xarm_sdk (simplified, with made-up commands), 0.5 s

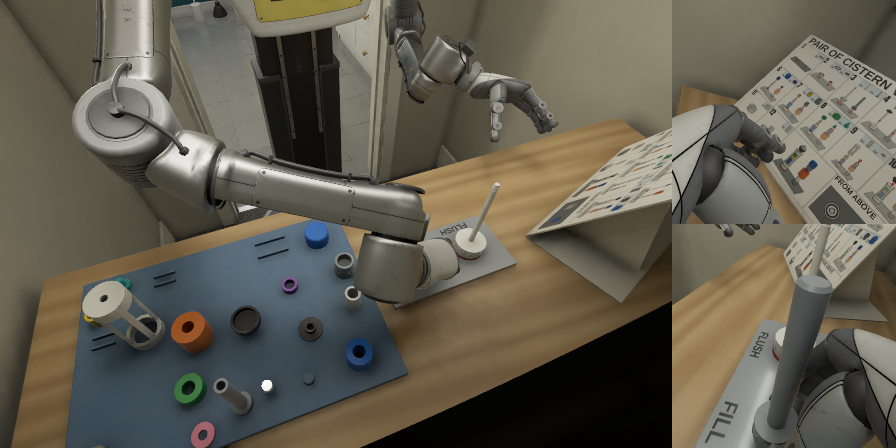R 564 43 39, -40 2 -92, 8 100 -1, 32, tips 14 23 134, 26 72 136, 7 71 135, -11 45 62. L 399 361 133, 89 -6 -46, -7 -100 0, 104, tips 9 10 133, 25 -112 135, 6 -113 135, -11 -113 131. Base. Camera 845 -191 600, -59 18 -79, 33 94 -3
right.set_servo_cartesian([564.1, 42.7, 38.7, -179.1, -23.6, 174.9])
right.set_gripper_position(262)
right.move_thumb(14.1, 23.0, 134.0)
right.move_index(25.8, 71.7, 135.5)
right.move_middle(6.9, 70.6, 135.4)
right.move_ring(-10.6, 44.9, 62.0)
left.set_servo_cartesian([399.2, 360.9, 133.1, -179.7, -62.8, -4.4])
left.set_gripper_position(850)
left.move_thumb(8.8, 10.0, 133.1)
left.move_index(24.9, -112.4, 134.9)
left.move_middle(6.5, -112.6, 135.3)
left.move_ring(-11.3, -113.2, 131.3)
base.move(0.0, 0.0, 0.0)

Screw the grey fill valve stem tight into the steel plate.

right.set_servo_cartesian([559.4, 40.9, 37.7, -180.0, -24.0, 132.8])
right.set_gripper_position(138)
right.move_thumb(15.0, 38.0, 131.1)
right.move_index(24.8, 62.2, 132.7)
right.move_middle(6.5, 62.1, 132.1)
right.move_ring(-11.6, 46.3, 59.9)
left.set_servo_cartesian([399.2, 361.8, 132.7, -179.8, -62.7, -4.2])
left.move_index(24.9, -112.5, 134.8)
base.move(-0.1, 0.0, 0.0)
